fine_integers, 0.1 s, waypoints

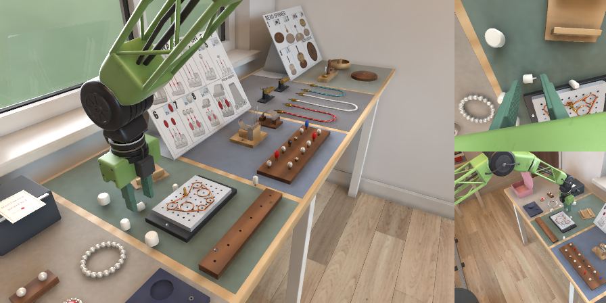R 1118 24 21, 7 -6 -100, 0 -100 6, 37. Camera 673 360 446, 48 -72 -50, -84 -54 -2
111831,2444,2125,30803,54,1031,3706

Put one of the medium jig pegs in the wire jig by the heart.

111904,2535,2623,29746,4149,148,3706
